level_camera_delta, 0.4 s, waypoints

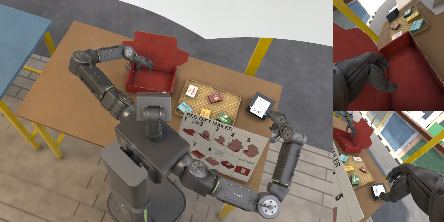R 529 1381 654, -5 97 25, -18 -25 95, 37, tips 12 14 104, 18 64 106, 3 64 105, -11 63 102, -23 66 92. L -59 1621 1083, 1 100 -2, -99 0 -15, 46, tips 13 -10 104, 18 -70 105, 3 -69 105, -10 -72 102, -23 -69 91. Base. Camera 2533, 4 89 45, 100 -4 0

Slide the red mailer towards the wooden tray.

R500500500500500500501t500501500m500501500r500500500l500500500 L419500519502547501487t500493500i500508500m500508500r500510500l500506500 B500500500
